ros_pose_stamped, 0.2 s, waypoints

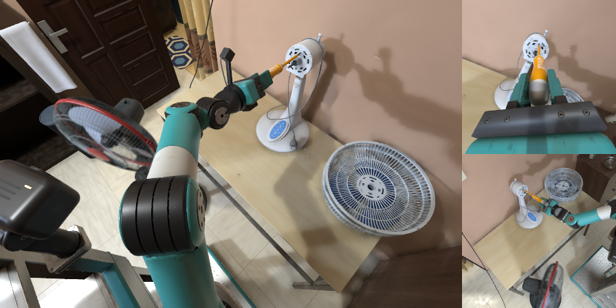R 728 233 1170, 99 8 -14, 14 -80 59, 31. Camera 359 -86 1589, 31 41 -86, 74 -67 -6
pose: {position: {x: 0.7282, y: 0.2335, z: 1.1705}, orientation: {x: 0.707, y: 0.263, z: 0.631, w: 0.180}}
gripper: {position: 0.0309}

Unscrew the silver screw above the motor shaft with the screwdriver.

pose: {position: {x: 0.7311, y: 0.2335, z: 1.1705}, orientation: {x: 0.706, y: 0.265, z: 0.631, w: 0.184}}
gripper: {position: 0.0295}
